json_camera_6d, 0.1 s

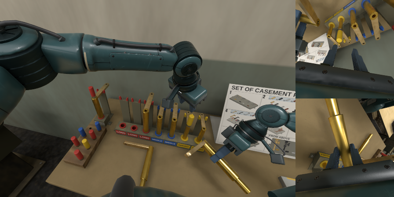R 242 206 431, -49 76 43, -67 -2 -74, 28. L 143 21 442, 29 52 80, -54 -60 59, 40. Base. Camera 571, 0 -77 -64
{"right": {"position": [0.242, 0.206, 0.431], "rotation": [0.553, 0.653, -0.518, -0.673, -0.016, -0.739], "gripper": 0.028}, "left": {"position": [0.143, 0.021, 0.442], "rotation": [-0.787, 0.608, -0.108, -0.543, -0.599, 0.589], "gripper": 0.040}, "base": [0.000, 0.000, 0.000]}

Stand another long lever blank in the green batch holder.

{"right": {"position": [0.192, 0.184, 0.424], "rotation": [0.633, 0.685, -0.361, -0.508, 0.015, -0.861], "gripper": 0.000}, "left": {"position": [0.094, 0.002, 0.412], "rotation": [-0.915, 0.401, 0.045, -0.288, -0.726, 0.625], "gripper": 0.040}, "base": [0.000, 0.000, 0.000]}
